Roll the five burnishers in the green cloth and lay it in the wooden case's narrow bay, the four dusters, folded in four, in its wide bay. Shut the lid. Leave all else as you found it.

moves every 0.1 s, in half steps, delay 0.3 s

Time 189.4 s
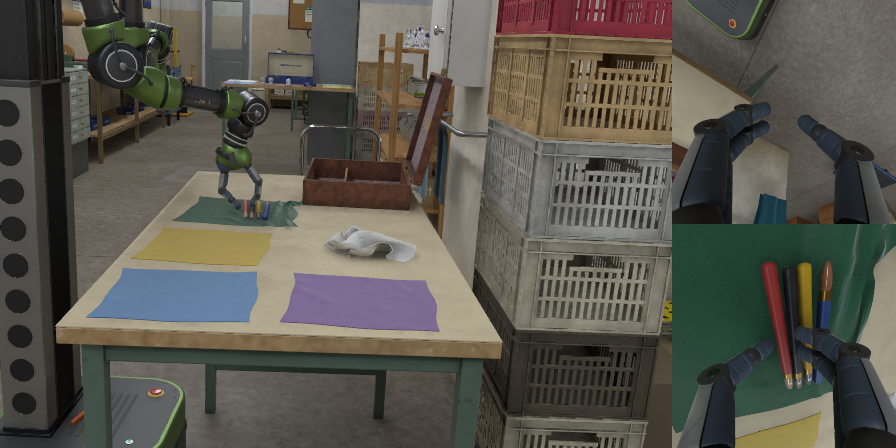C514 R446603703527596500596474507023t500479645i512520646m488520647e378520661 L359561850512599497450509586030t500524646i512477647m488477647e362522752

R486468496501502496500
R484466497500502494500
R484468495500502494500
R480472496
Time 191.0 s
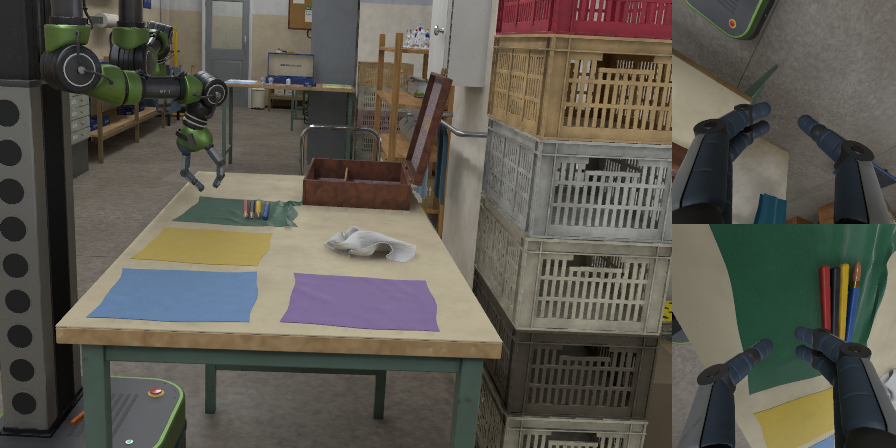C514 R418592704530595499595470498024t500479645i512520647m488520647e355522644 L359561850512599497450509586030t500524646i512477647m488477647e362522753

R401498506503506503500
R405500507503506508500
R408502508503506509500
R406504511503506509500
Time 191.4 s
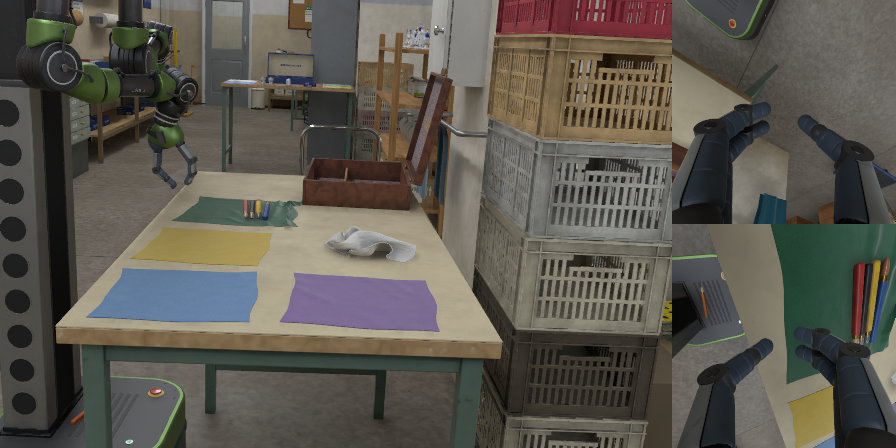C514 R400592706531595499595469494023t500479645i512519646m488520647e350521635 L359561850512599497450509586030t500524646i512477647m488477647e362522753

R406506509502508512500
R406506511502508512500
R409508512502508512500
R411510511502506512500
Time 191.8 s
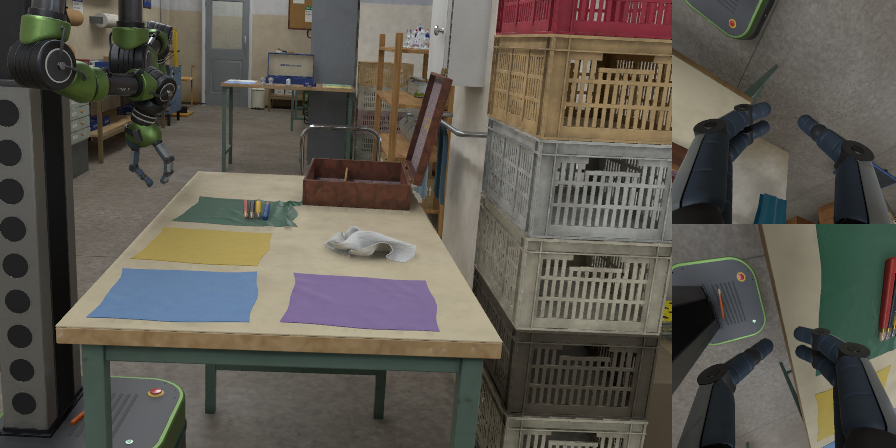C514 R385592708527596499596473490023t500479645i512519646m488520647e351520629 L359561850512599497450509586030t500524646i512477647m488477647e362522752

R417512510502508512500
R423514509503508514500
R431516509502508512500
R437518509502506512500
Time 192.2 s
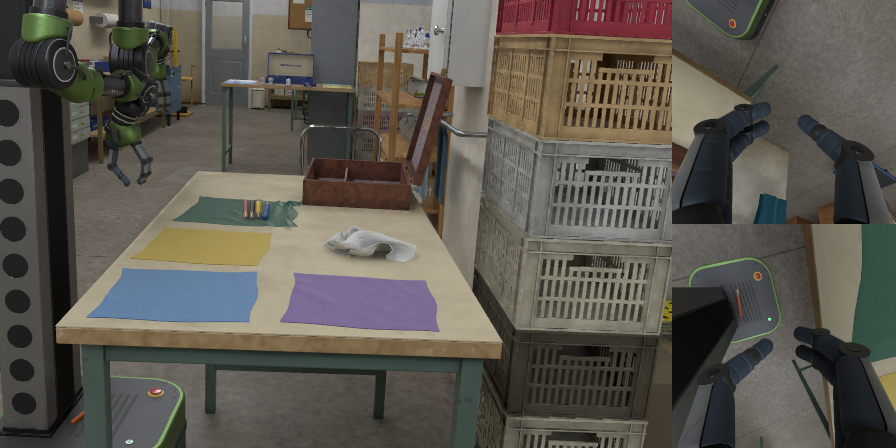C514 R370594710521598499597479486023t500479645i512519646m488520647e354519626 L359561850512599497450509586030t500524646i512477647m488477647e362522752

R445526506502506512500
R451538506502506512500
R457556504502506512500
R461570505502506512500
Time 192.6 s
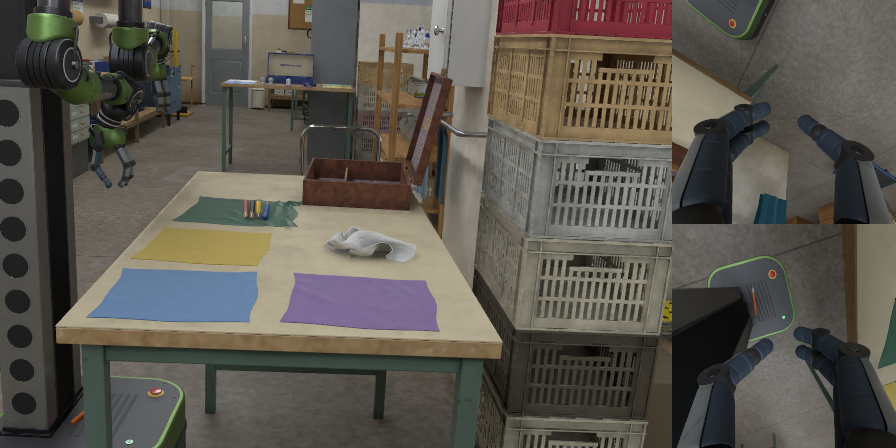C514 R359596712515599499597485481023t500479645i512519646m488520647e357519626 L359561850512599497450509586030t500524646i512477647m488477647e362522752

R465580503502506512500
R469582502502506512500
R475576502501506510500
R481564500501506508500
